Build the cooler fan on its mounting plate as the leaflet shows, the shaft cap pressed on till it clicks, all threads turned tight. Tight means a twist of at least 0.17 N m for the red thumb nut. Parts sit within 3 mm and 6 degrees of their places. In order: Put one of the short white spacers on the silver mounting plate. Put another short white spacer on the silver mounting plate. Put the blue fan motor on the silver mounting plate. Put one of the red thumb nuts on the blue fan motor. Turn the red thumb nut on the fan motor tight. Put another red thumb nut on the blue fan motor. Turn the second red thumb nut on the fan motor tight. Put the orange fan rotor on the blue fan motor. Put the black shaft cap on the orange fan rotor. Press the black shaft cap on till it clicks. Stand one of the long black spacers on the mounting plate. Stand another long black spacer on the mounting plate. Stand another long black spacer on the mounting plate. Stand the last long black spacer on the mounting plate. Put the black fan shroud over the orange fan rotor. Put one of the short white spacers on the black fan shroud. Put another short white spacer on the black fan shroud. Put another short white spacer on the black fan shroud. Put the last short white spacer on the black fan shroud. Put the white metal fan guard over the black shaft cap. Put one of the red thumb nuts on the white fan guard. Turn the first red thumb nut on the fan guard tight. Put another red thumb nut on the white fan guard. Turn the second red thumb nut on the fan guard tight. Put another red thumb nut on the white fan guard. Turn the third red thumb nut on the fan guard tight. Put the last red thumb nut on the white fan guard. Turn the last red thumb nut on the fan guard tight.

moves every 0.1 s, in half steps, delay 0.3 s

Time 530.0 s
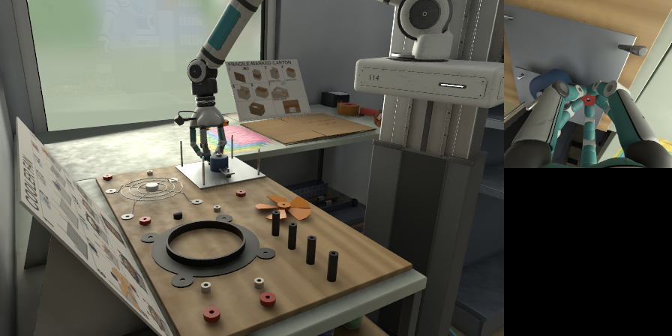C519 R469590546509599485525512596019t500484646i514491646m513512646r493516646l483498645e527450535

R502496500502518498500i482519485m477487485r507476485
Ri483521485m476488485r507475485l525494485
hold
Ri483523485m475489485r507475485l525492485
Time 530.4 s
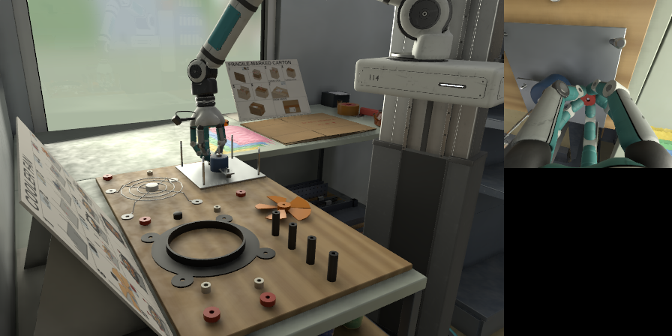C519 R469590546508599485539510591019t500484646i513489645m514511645r493516646l484499645e527450535

Rt500516491i483521485m476488486r508476485l525494486
Rt500508496i491510494m491493494r504488494l512499494
Rt500499500i500499500m500499500r501500500l500501500
Rm500501500r500501500l499500500
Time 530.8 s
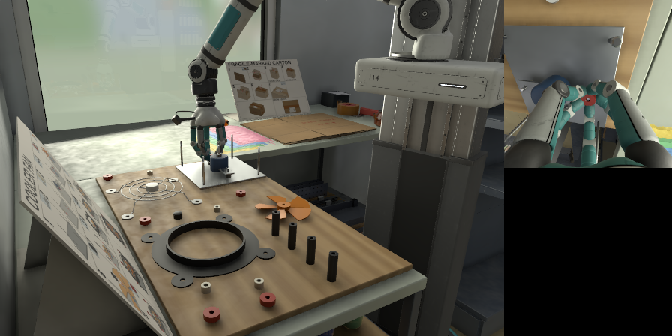C519 R469590546508599485539511591019t500484646i513490646m514511646r492516646l484498645e527450535

Ri501500500m500501500
Rt500500499m500501499r499500499l500499499
Rt500499499i502501499m501502499r499500499l500498499
Rt500498499i503500499r498501499l499498499
Rt500498500i503500500
Rm500501501r499501500l499498500
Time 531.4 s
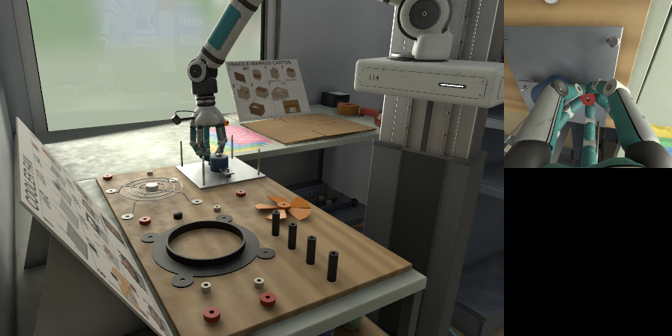C519 R469589546508599485540510591023t500481646i515488646m516512645r491518646l481499646e527450535

Rl500499500
Ri501501500m499501500r499500500
Ri503502501m498502501r498500501l499498501
Rt500499501i503503501m498503501
Rr498500501l499497501
hold
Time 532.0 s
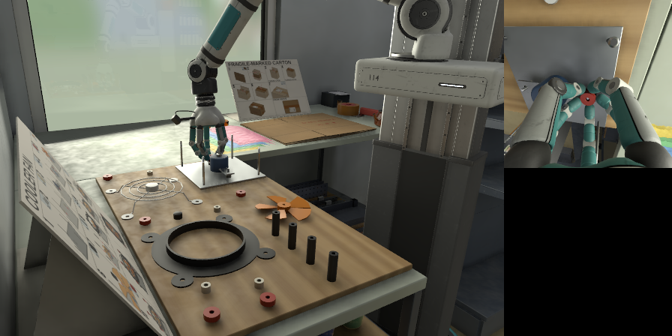C519 R469589546508599485540510591026t500479646i518489646m515514646r489519646l480496645e527450535

R502498498497480504500l499497501
R502498498495448507500m500501500
R502498498494428511500
R502498500494422513500i501501500
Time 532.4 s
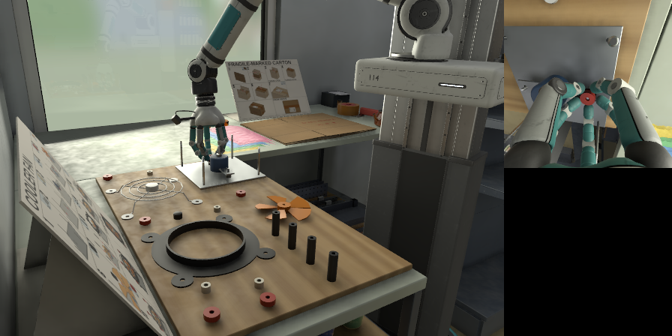C519 R469589546508598485535511593028t500478647i520492646m514517647r487519647l479494646e527450535

R504498501494442509500m499501500r500499500
R502498500497472504500t500499500
hold
Rt500501500r500499500
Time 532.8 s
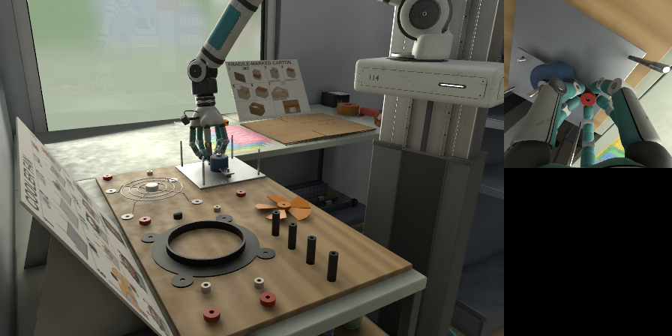C519 R469589546508598485485516598029t500478647i521492646m514517647r487519647l479493647e527450535

Rt500505500i497502500m498497500r502496500l503501500
Ri496502500m497496500r503495500l505502500
Rt500505500i496502500m497496500r504495500
Rt500501500i495502500m497496500r501499499l505502500
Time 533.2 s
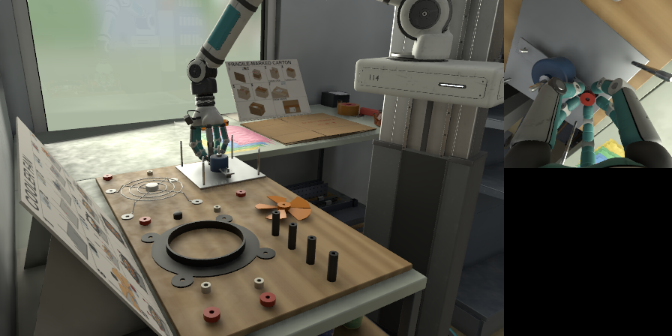C519 R469589546509598485482517597027t500479647i521493647m513518647r487517647l479493647e527450535

Ri495502500m500500499l500500499
Rt500507497i493502497m495493496r507491495l508503496
Rt500514493i485504490m489485490r513483489l517506490
Rt500519489i477507483m484479484r518476482l526508483
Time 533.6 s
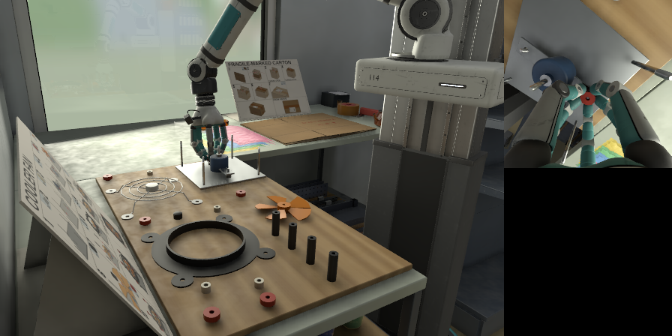C519 R469589546509598485482516597023t500481648i517495647m511515648r488517648l482494648e527450535

R502498498500506500500t500519488i476507483m484479483r518475481l525509483
R502498498500512498500i477507484
R502498498500518498500m483479483r517476482l523510484
R502498498500520498500
R502498498498520498500
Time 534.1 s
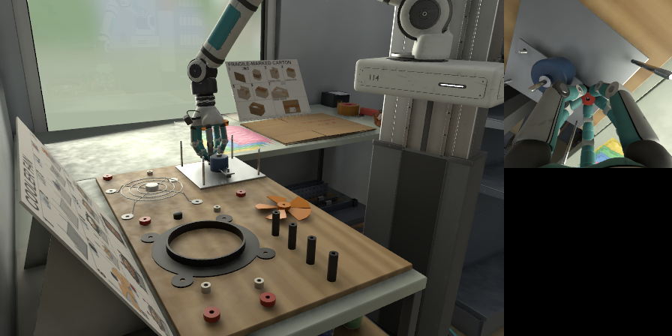C519 R469589546509599486485516598021t500483647i516495646m511514647r489516648l484494646e527450535

R502498500498518498500t500513493i484506490m485487489r510480488l516505490
R502498500498518498500t500514493i483507489m483486488r509478487l518504490
R502498500501520496500t500516491i481509487m481485486r510475485l520504488
R502498500501520496500t500518490i479510485m480483484r512476484l523503486
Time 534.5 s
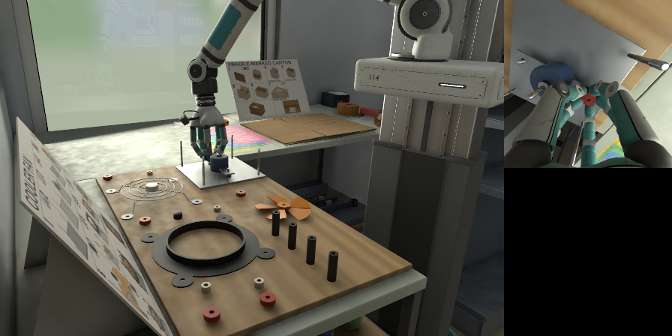C519 R470589546508599485500515599021t500483647i516494646m513513647r491518647l484496646e527450534

R502498500500520498500t500519489i478511484m479482483r512476483l524503485
R502498500500516498500i479512484l524502485
Ri479513484
hold
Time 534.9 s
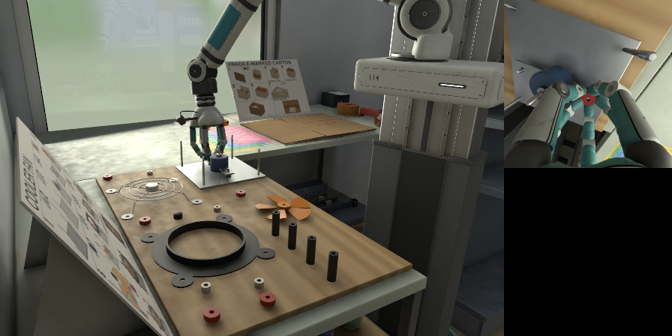C519 R469589546508599485515514598019t500483647i515493646m512513646r492515647l484497646e527450535

Ri480514485r510475484l525500485
hold
Ri480515485m480483484r509475484l525499485
hold
Rt500519488i481516484m479484483l526498484
Ri481517484r508474483
hold
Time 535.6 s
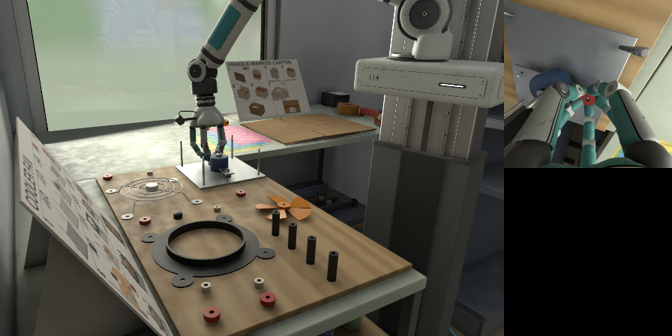C519 R469590546509599485518513597018t500483647i515492646m511513646r492515647l483497646e527450535

hold
Ri481518485m480483484l526497485
hold
hold
Ri481518484r507474483l526498484
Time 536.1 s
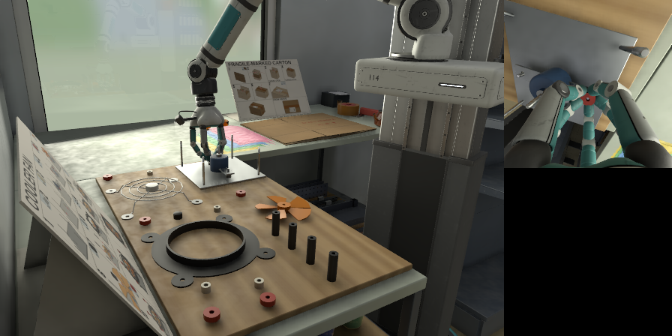C519 R469590546508599485518513597018t500483647i515493646m510513646r491515647l484496646e527450535

R502498498500506500500
R502498498500514498500
R502496498501520496500
R502498500501522496500i482520484r507473484
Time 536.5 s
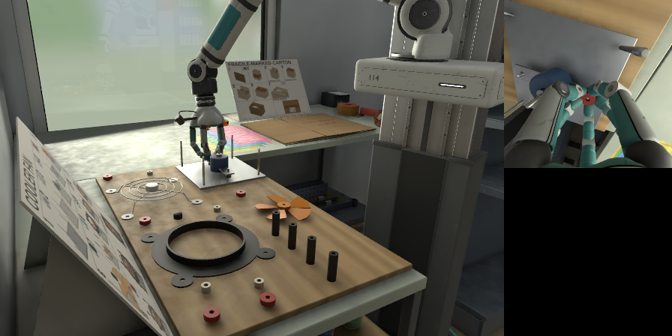C519 R469590546508599485518513598018t500483647i515493646m510514646r491515647l484495646e527450535

R504498501503522496500
R504498499503524496500
R502498498501520496500t500511494i488507492m489490492r505484491l515501492
Rt500501500i499500500m498499500r500498500l502500500
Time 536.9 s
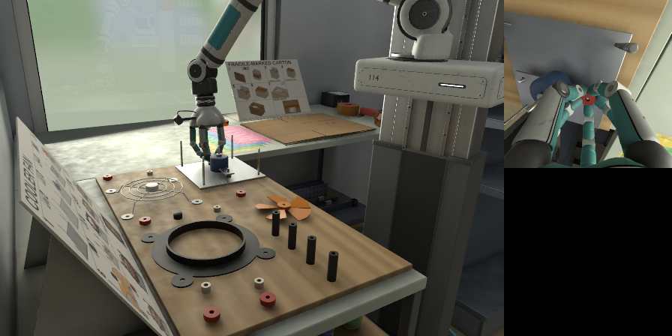C519 R469589546508598485530512595018t500483646i514492646m511513646r491515647l484494646e527450535

Rt500499500i501499500m499501500r499500500l500499500
Ri501500500m499501500l500499500
Rt500499499i501500500m499501499r498500499l500499499
Ri501500500m500501499l500499499
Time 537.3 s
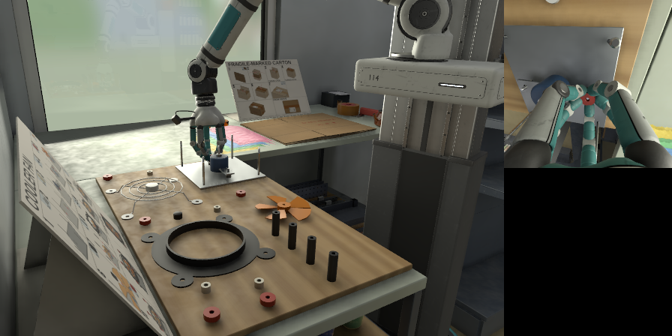C519 R469589546508599485539511591020t500482647i515492646m512513647r492517648l482495647e527450535

Rt500497500i504500500m501503499r496502499l497498499
Rt500497500m501504500l497497500
Rt500498500i502500500m501503500l496497500
Rm500501500r500501500
R504498499500486502500l496496501
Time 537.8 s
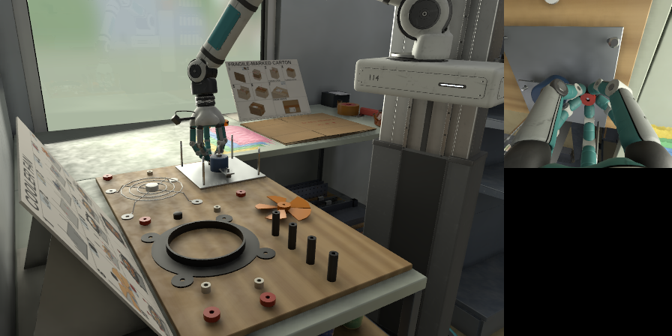C519 R469590546508598485540511591026t500479646i518491646m513516646r489518647l481495646e527450535

R504498499497456508500m500499500
R502498498494432511500
R500496500494422513500r499500500l499499501
R502496500494436511500i501501500m500501500r499499500l501501500
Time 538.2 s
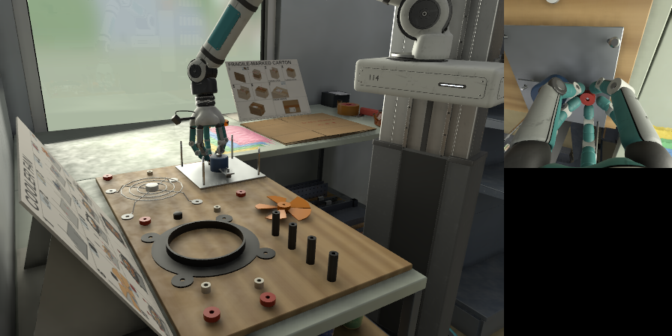C519 R470589546509598485532512594029t500478646i519491646m514518646r488520647l479493646e527450535

R502498500497466506500
Rt500499500i502501501l501502500
Ri502501501
Rt500503500i499502500m498498500r501497500l502501500
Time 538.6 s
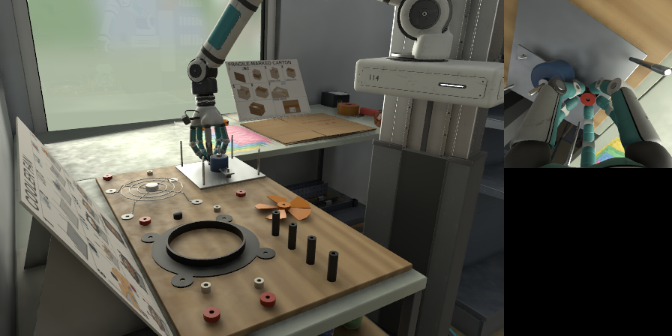C519 R470589546508598484484517597028t500478646i519492646m514517646r487519647l478492647e527450535

Rt500505500i496502500m496496500r503495500l505502500
Rm494493500
Rt500505500i496502500m497496500r500500499l505502500
Rt500501499i499500499m500499499r502498498l502500499
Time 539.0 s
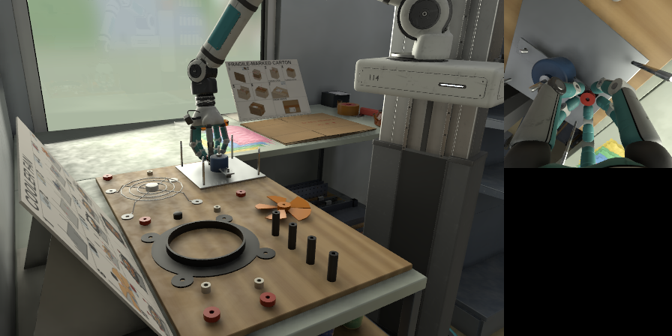C519 R469589546508598485482517597027t500479646i520493646m513517646r487518647l479493647e527450535

Rt500507496i491503495m495492494r507490494l510503494
Rt500513492i482506489m489484488r513482489l519506488
Rt500518489i476508484m484479483r517477483l524508483
R502498498500504500500l523507485
R502498498500510498500i477507485
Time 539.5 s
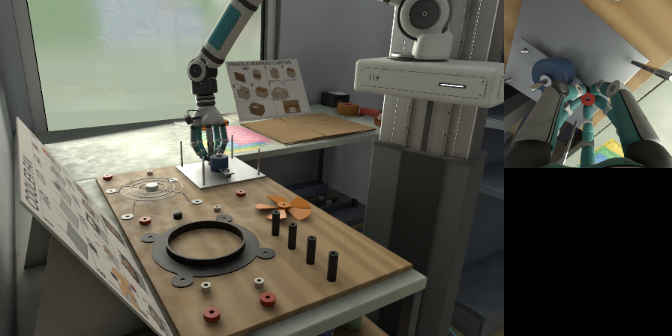C519 R469589546508598485483516597021t500482646i517494646m511514646r488516647l483495646e527450535

R502498498500516498500t500517490
R502498498498518498500
R502498498498520498500
R502498498501520496500i478508485m482482483r513476483l523504486
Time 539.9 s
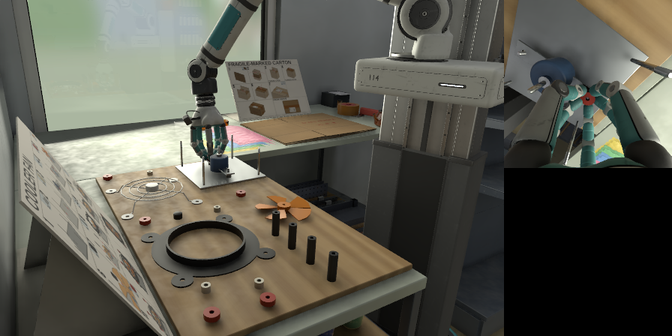C519 R469589546508599486490515598020t500483646i516495646m511513646r489517647l483496646e527450534

R502496498501520496500
R500496498498520498500i478510485m481483484r511476484l523501486
R502496498498520498500
R500496500501520496500m479484484r509475484l524499486
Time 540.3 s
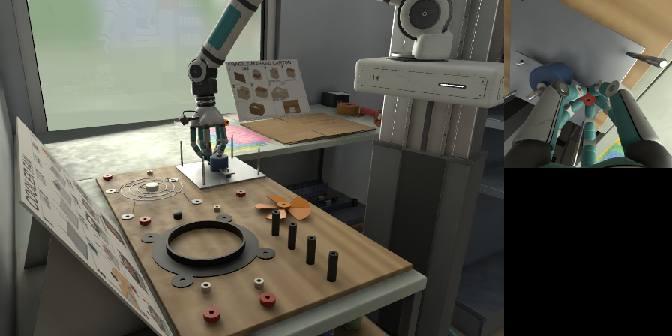C519 R470590546509599486504514599020t500483646i516493646m513512646r492517646l483498646e527450534

R500496500500516498500i478511485m478485484r510478485
R500496500500510500500
hold
Ri479513485m476486484r509478486l524499486
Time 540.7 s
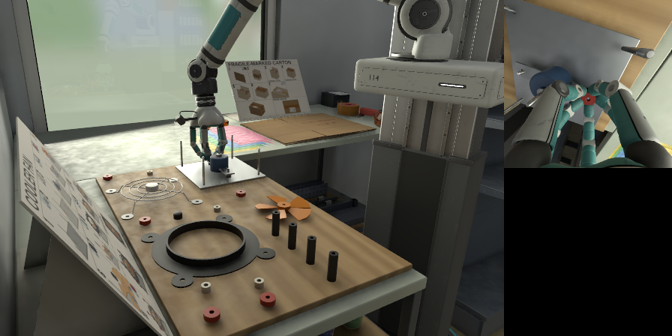C519 R470590546508599485517513598019t500483646i516493646m514512646r492515646l483497646e527450535

hold
R502496500500506498500t501517490i480513485m476487484l524498486
R502496500500514498500
R502498500501520496500
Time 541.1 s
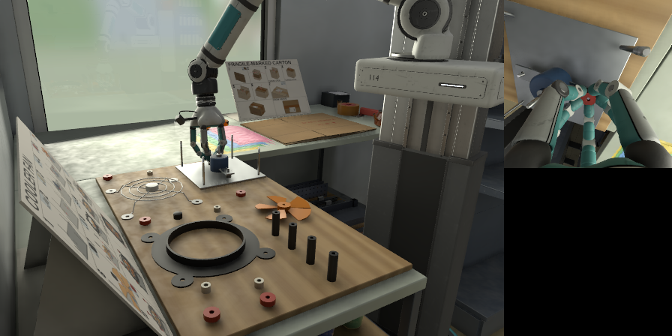C519 R470590546508599485518513597018t500483646i516493646m513512646r492515646l484495646e527450535

R502498500501522496500i480514485m475487483r508478485l522501486
R502496500501522496500
R502496500501522496500t501517490i482514486m474488483r507477485l523501486
R504496501501520496500t501510495i489507494m485492492r505487493l514501493
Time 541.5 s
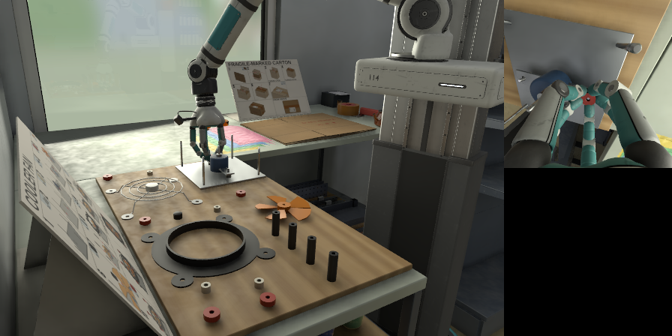C519 R469590546508599485529512595019t500483646i515493645m514512646r492515646l484494646e527450535

Rt500501500i500501500m499499500r501498500l502499500
Rt500499500i502501500m501501500r499500500l501499499
R504498499500502500500t500499500l501498499
Rt500499499i501502499m499502499r498500499l501498499
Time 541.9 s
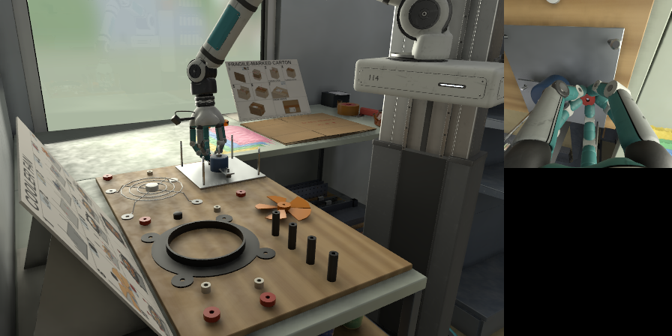C519 R469589546509598485540511591020t500483646i514491645m514511646r493517646l483496646e527450535

Ri501501500m499502500l500498500
R502498500t500498499i502501500m500503500r497501500l499498500
Ri502501500l498497500
R502498500499486504500t500499500l498497499
R502498498497454508500r500500499
